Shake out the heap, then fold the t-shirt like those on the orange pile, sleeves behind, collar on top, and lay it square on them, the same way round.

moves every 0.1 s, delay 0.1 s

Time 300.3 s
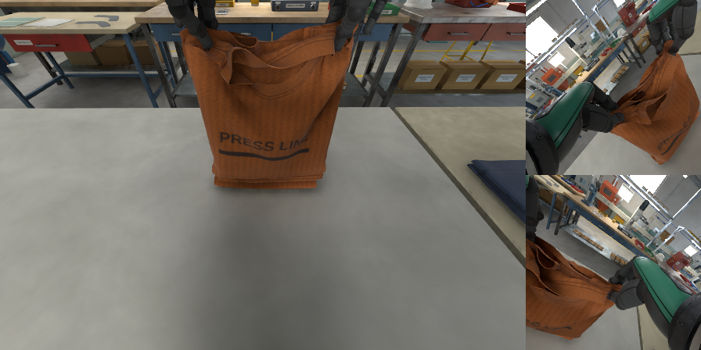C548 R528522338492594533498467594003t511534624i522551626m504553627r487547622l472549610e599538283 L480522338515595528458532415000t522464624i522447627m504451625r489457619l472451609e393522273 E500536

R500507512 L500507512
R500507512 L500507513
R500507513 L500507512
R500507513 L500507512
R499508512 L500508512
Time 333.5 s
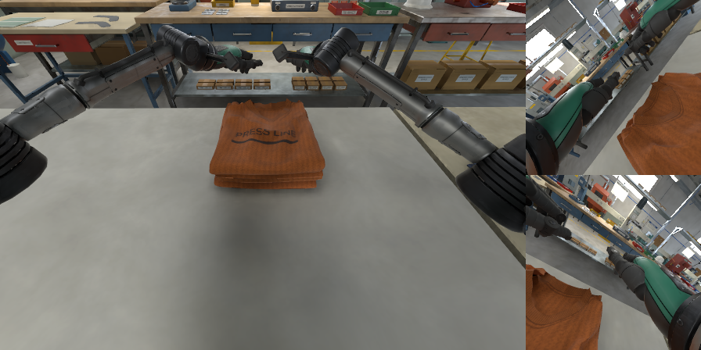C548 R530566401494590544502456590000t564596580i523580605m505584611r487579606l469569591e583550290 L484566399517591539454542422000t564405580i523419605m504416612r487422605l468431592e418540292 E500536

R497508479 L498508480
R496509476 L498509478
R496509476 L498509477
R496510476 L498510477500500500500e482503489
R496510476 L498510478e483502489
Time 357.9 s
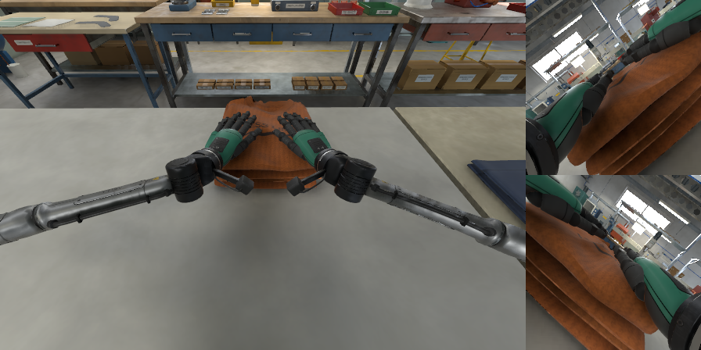C548 R522595355481582554471442577029t556604574i527643597m505653602r483645597l461622586e609567262 L487595355519582554472557423029t556396574i527357597m505346602r482355597l460378585e396562270 E500536

R500505500 L500505500
R500506500 L500505500
R500505500 L500506500l500500501
R500505500 L500506500
R500505500 L500505500
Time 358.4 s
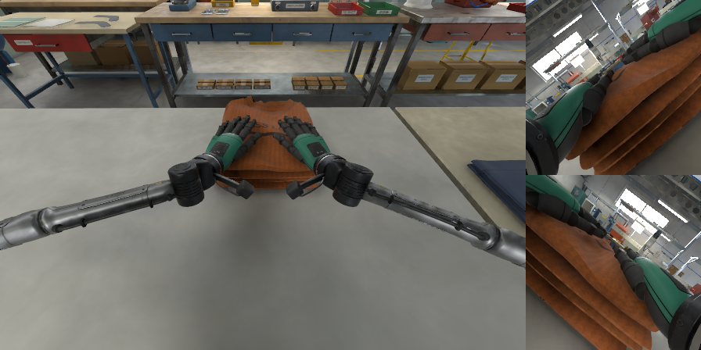C548 R522598355480582554472442577029t556604574i527643597m505653602r483645597l461622586e609569261 L487598355519582554472557423029t556396574i527357597m505346602r482355597l460377585e396563269 E500536

R500505500 L500505500
R500505500 L500505500
R500505500 L500505500
R500505500t499500500 L500505500l500500499
R500506500499500500500 L500506500
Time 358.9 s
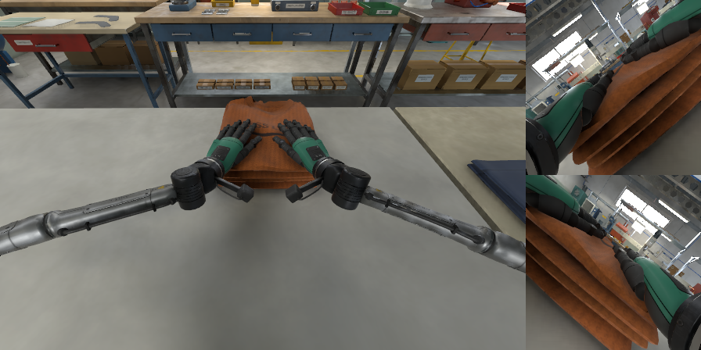C548 R522601355480582554472442577029t556604574i527643597m505653602r483645597l461622586e608570261 L487601355519582554472557423029t556396574i527357597m505346602r482355597l460378586e397564269 E500536

R500506500 L500506500
R500506500t500500501 L500506500
R500506499 L499506500
R500507500 L499507500t499500501
R500509500 L499509500
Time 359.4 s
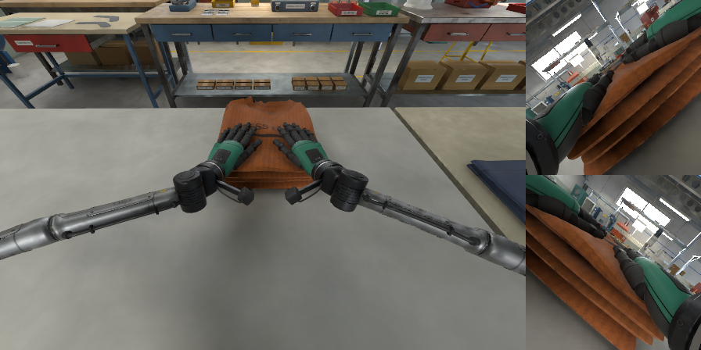C548 R522603355480582553472443577029t555604575i527643597m505653602r483645597l461622586e608571261 L487603355519582554472557423029t556396574i527356597m505346602r482355597l460378585e397566269 E500536

R500500501500500500500 L500500501500500500500
R501499501t501500500 L500500501t501501500
hold
Rt501499500 Lt501500500
Rt498501500
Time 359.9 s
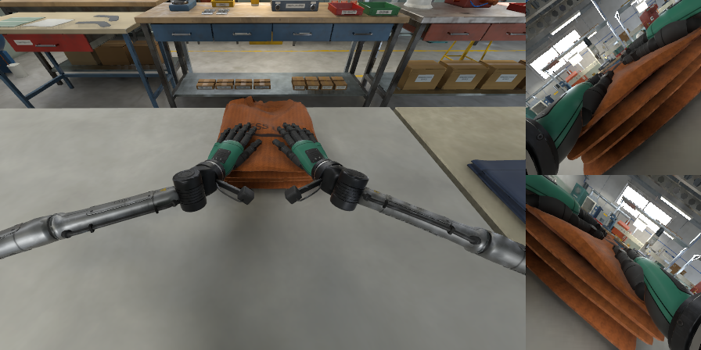C548 R522603355480583553472444578030t557604574i527643597m505653602r483645597l461622586e608571261 L487603355519583553472556422030t556397575i527356597m505346602r482355597l460378585e397565269 E500536

Rt496501500
Rt494502500
Rt499500500 Lt499499500
Rt503499500
R501499500501500500500t505498500 L500499500t500500499
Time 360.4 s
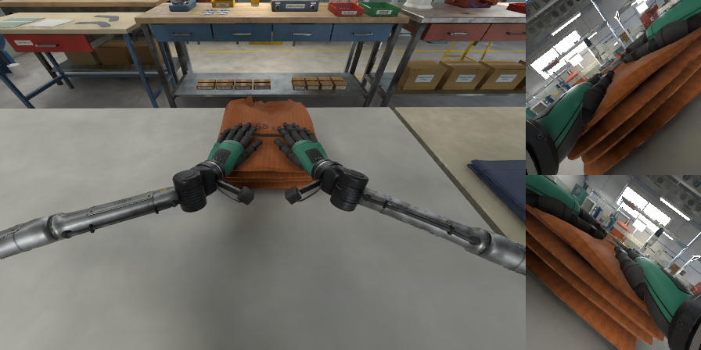C548 R522603355480583553472444578028t552605575i527643597m505653602r483645597l461622586e608571261 L487603355519582553472557422030t556396575i527356597m505346602r482355597l460378585e397565269 E500536

R501496500 L500495500t496498500
R501493500 L499492501t495498500
R501490500 L499490501502501499500t492497500
R500489500502500500500 L499489500t496499500
R500489500t499501500 L500490499501500500500t501501500
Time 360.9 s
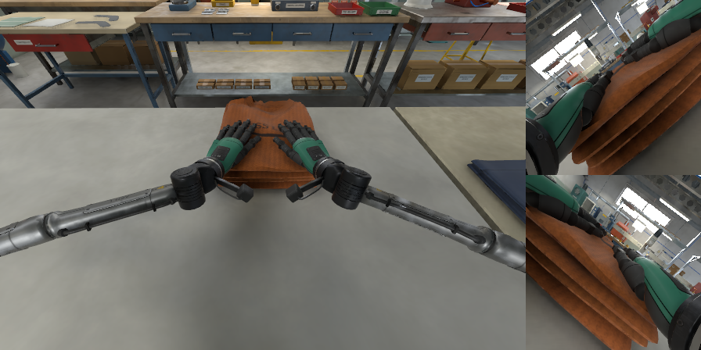C548 R523599355481582554472443577030t557603574i527643597m505653602r483645597l461622586e609569261 L487599355520582554472558423028t551394574i527356597m505346602r482355597l460378585e396564268 E500536

R500490499 L500490500t504502500
R500490500 L500490500t505502500
R502488499 L498487499t503501500
R504483496t501500500 L496482496
R506479494 L494479495
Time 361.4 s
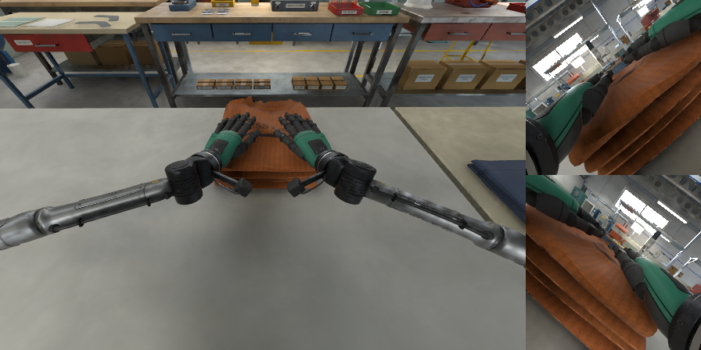C548 R523594355480582555472442577029t556604574i527643597m505653602r483645597l461622586e610567261 L486593354520581554472558423030t555396574i527356597m505346602r482355597l460378585e394561268 E500536

R506478494500499500500 L494478494e491486498
R506478495t499500500 L494478494e492485498
R506478495t498501500 L494478495
R504484496 L495484496
Rt499500500
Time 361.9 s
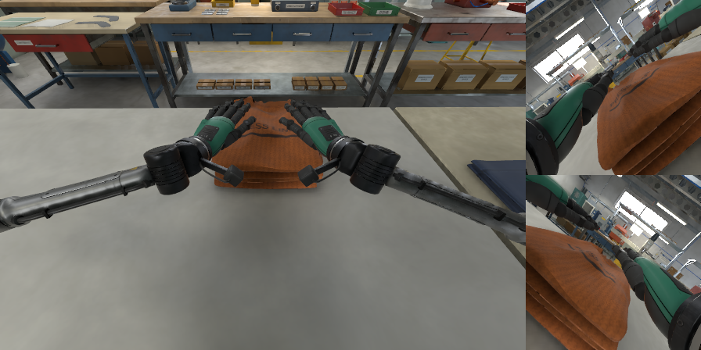C548 R526582352480581555472442576030t557603574i527643597m505653602r483645597l461622586e614561259 L483582352520581555472558423030t555396574i527356597m505346602r482355597l460378585e391555267 E500536

R500498500
hold
Rt500501500
R500500499
hold
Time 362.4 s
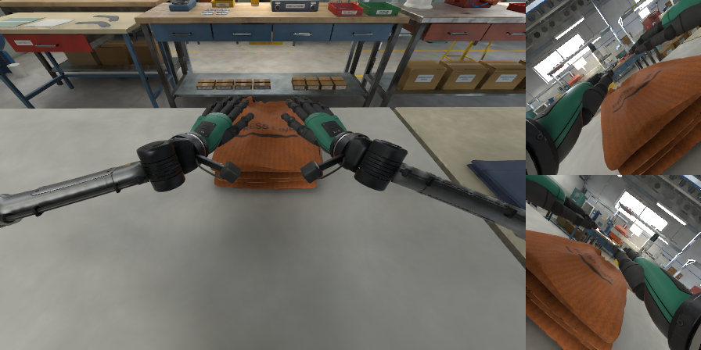C548 R526581352480581554472442576030t557604574i527643597m505653602r483645597l461622586e614561259 L483582352520581554472558423030t555396574i527356597m505346602r482355597l460378585e390555267 E500536

hold
L499500500
hold
hold
R501499500 L499499500
R507497499 L493496499499501500500
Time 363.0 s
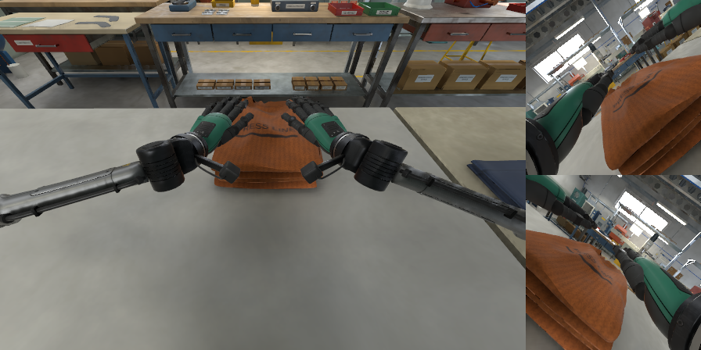C548 R526581352480581554472442576029t556604574i527643597m505653602r483645597l461622586e615561259 L482582352520581554472558423030t555396574i527356597m505346602r482355597l460378585e390555267 E500536

R514493498499499499500 L485493498499501501500
R521490497497499499500e514479489 L478490497498501501500
R525488497497499499500 L473489496497502501500
R528488497497498499500 L470487496497502502500
R528489497496498498500 L470488496496502502500
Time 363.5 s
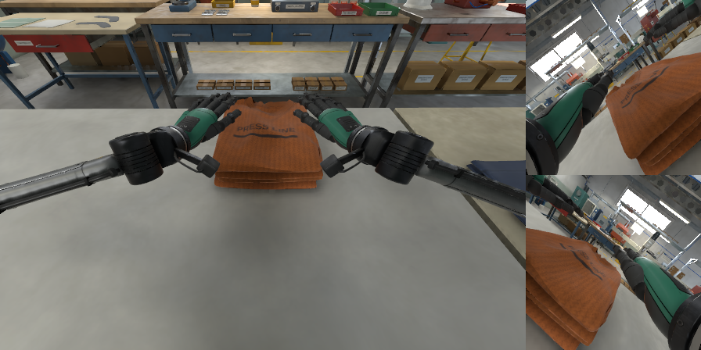C548 R536578351480583552470445578029t556604574i527643597m505653602r483645597l461622586e621552253 L472578350520584551470555422030t555396574i527356597m505346602r482355597l460378585e383548259 E500536

R528487497496498498500 L470487497496501501500
R527487497497498499500 L470488497497501501500
R528488497497498499500 L470488497497502502500
R528488497497498499500 L471487496497502502500
R528488497496499498500 L471487496496502501500
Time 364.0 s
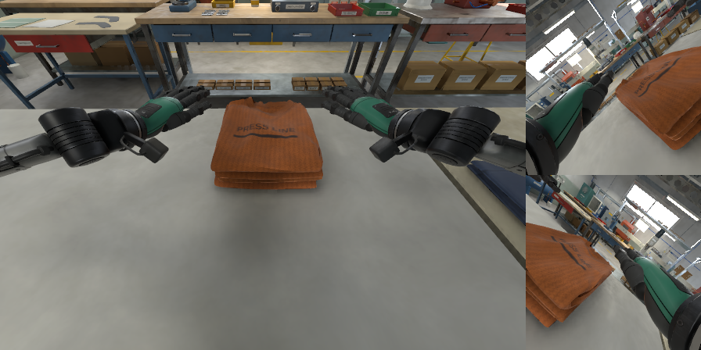C548 R551571349481587546466450580029t556604574i527643597m505653602r483645597l461622586e627542243 L456571349519587546466549420030t555396574i527356597m505346602r482355597l460378585e377540248 E500536

R527488497496499498500 L470488497496502501500
R527488497496498499500 L470488497497501501500
R527488497497498499500 L471488497497501502500
R522490498498499499500 L477490497497501502500
R516493498498499499500 L483493498498501501500
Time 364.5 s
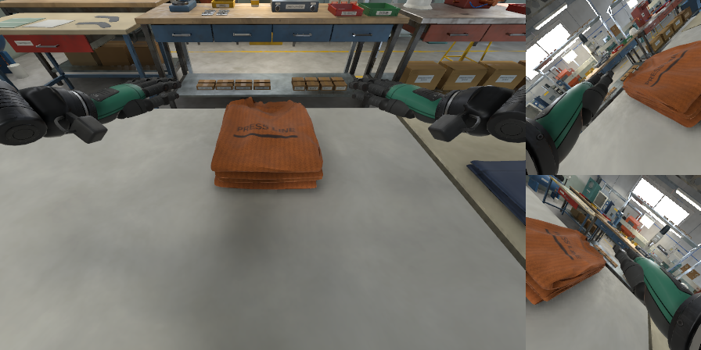C548 R565565347482590540462456581029t556604574i527643597m505653602r483645597l461622586e629537236 L441565347518590540463544418030t555396574i527356597m505346602r482355597l460378585e374536238 E500536

R508497499 L491497499499501500500
hold
hold
hold
hold
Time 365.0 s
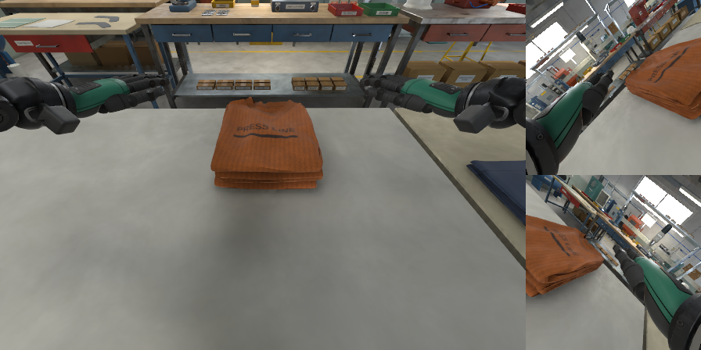C548 R568564346482590539462457582029t556604574i527643597m505653602r483645597l461622586e629536235 L437564346518590539462543418030t555396574i527356597m505346602r482355597l460378585e374535237 E500536

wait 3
L500499500t503502501i500502502
Lt519519511i498510510m500507506r500502503l500500501
Lt522548530i496518517m500521516r502511511l502502504
Lt501576544i495526521m499535520r503519516l506509511
Lt457591540i496526517m499535515r504527518l510515514
Lt441573523i498521511m500524508r503527514l510515513
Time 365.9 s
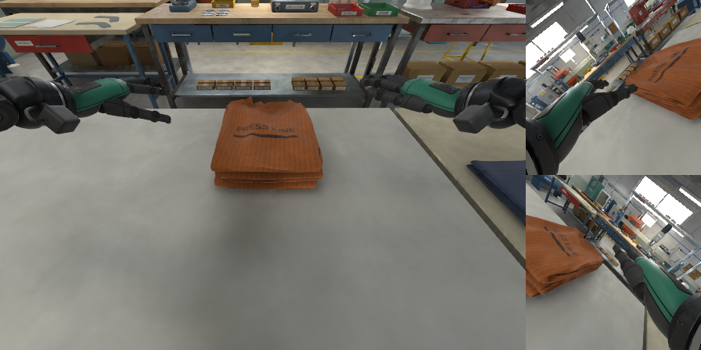C548 R568564346482590539462457582029t556604574i527643597m505653602r483645597l461622586e629536235 L437564346518590539462543418071t564468619i522383619m504380622r485374613l466385594e374535237 E500536

Lt457543505m500514503r502518508
Lt482520497r501510504l503505504
Lt491507498
Ll501501501
hold
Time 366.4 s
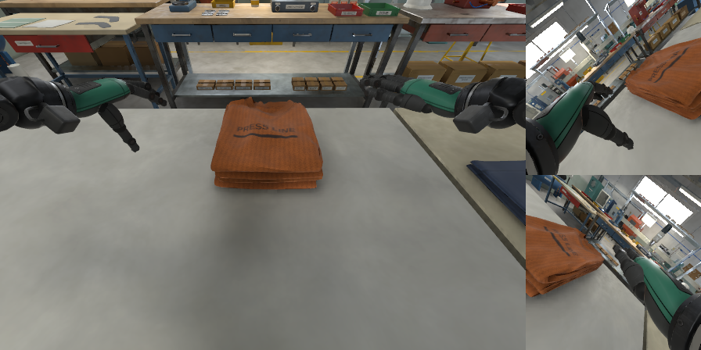C548 R568564346482590539462457582029t556604574i527643597m505653602r483645597l461622586e629536235 L437564346518590539462543418096t517512623i521394624m504394625r487393622l472397603e374535237 E500536

hold
hold
hold
hold
hold
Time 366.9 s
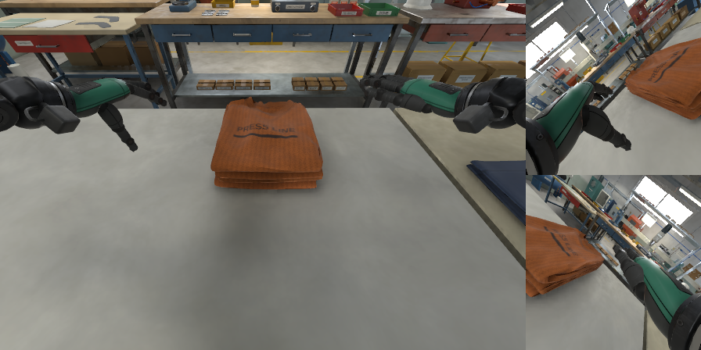C548 R568564346482590539462457582029t556604574i527643597m505653602r483645597l461622586e629536235 L437564346518590539462543418096t516512623i521394624m504394625r487393622l472396602e374535237 E500536

hold
hold
hold
hold
hold
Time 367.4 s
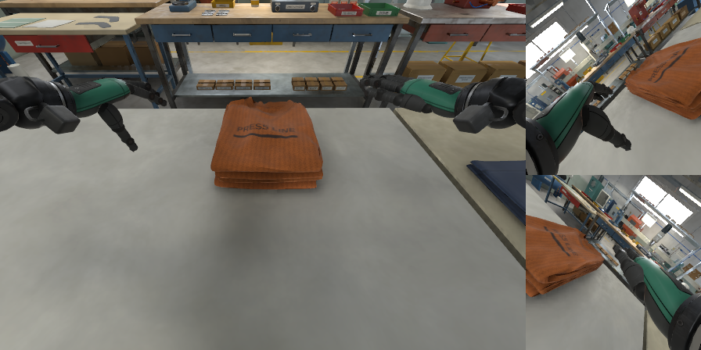C548 R568564346482590539462457582029t556604574i527643597m505653602r483645597l461622586e629536235 L437564346518590539462543418096t516512623i521394624m504394625r487393622l472396602e374535237 E500536

done
